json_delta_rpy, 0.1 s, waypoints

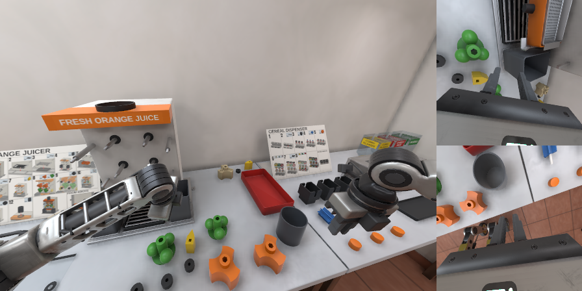R 352 -340 191, 15 0 -99, 0 -100 0, 15. L 495 117 162, 49 7 -87, 87 -16 47, 38. Base. Camera 132 -8 544, 90 -8 -42, -9 -100 0

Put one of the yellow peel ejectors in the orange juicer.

{"right": {"position": {"x": -0.5, "y": -0.2, "z": 0.1}}, "left": {"position": {"x": -7.5, "y": -9.6, "z": -6.2}, "rotation": {"roll": -7.5, "pitch": 5.2, "yaw": 14.2}}, "base": {"forward": 0.2, "left": 0.0, "turn_left": 0.0}}
